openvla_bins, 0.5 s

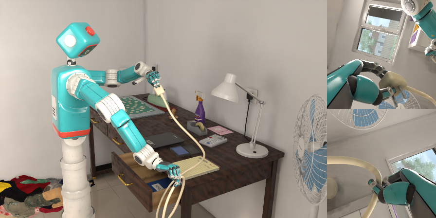R 50 249 1006, 38 88 -30, 74 -48 -46, 0, tips 28 31 77, 14 28 81, 3 22 79, -7 28 37, -14 28 33. L -26 -93 1280, 51 81 -30, -8 39 92, 19, tips 11 -14 82, 17 -43 83, 6 -43 83, -6 -28 37, -14 -27 33. Camera 832, 0 -96 -28

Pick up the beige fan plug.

127 131 130 129 129 129 0 128 128 128 128 128 128 128 128 128 128 128 128 128 128 128 128 128 128 128 128 128 17 129 128 128 127 127 129 128 128 128 128 128 128 128 128 128
